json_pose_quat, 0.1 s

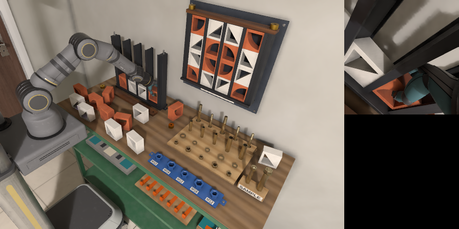R 640 -89 865, 10 -8 -99, 99 -4 10, 16, tips 13 23 103, 18 55 105, 4 48 105. Base. Camera -181 -822 1599, 63 46 -63, 62 -78 4
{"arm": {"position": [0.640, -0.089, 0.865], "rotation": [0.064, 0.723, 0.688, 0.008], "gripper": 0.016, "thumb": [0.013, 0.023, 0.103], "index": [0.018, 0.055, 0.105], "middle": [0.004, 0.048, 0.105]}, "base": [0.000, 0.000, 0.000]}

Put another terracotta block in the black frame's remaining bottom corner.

{"arm": {"position": [0.640, -0.088, 0.850], "rotation": [0.064, 0.722, 0.688, 0.009], "gripper": 0.002, "thumb": [0.014, 0.030, 0.102], "index": [0.017, 0.050, 0.103], "middle": [0.004, 0.045, 0.104]}}
